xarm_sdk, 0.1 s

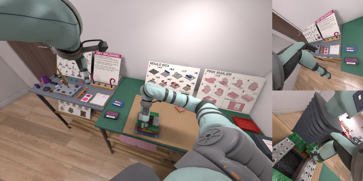R 307 -248 100, 0 0 -100, -72 69 0, 27, tips 13 18 104, 17 57 105, 3 58 105. L 475 -44 397, 0 0 -100, -100 0 0, 81, tips 13 10 103, 18 -89 104, 3 -90 105. Base. Camera 121 -47 599, 62 -41 -67, -52 -85 5
right.set_servo_cartesian([307.1, -248.5, 100.2, 179.9, -0.2, -133.6])
right.set_gripper_position(288)
right.move_thumb(12.6, 17.9, 104.3)
right.move_index(17.4, 57.5, 105.1)
right.move_middle(3.5, 58.3, 104.6)
left.set_servo_cartesian([475.3, -43.5, 396.6, 180.0, 0.1, -90.0])
left.set_gripper_position(850)
left.move_thumb(12.7, 10.3, 103.3)
left.move_index(17.8, -89.0, 104.3)
left.move_middle(3.5, -89.5, 105.3)
base.move(0.0, 0.0, 0.0)

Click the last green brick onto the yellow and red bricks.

right.set_servo_cartesian([306.4, -248.4, 94.7, 180.0, -0.2, -133.6])
right.set_gripper_position(135)
right.move_thumb(13.5, 28.0, 102.4)
right.move_index(17.0, 49.9, 103.3)
right.move_middle(3.7, 55.6, 103.9)
left.set_servo_cartesian([475.2, -43.7, 396.7, 180.0, 0.1, -90.0])
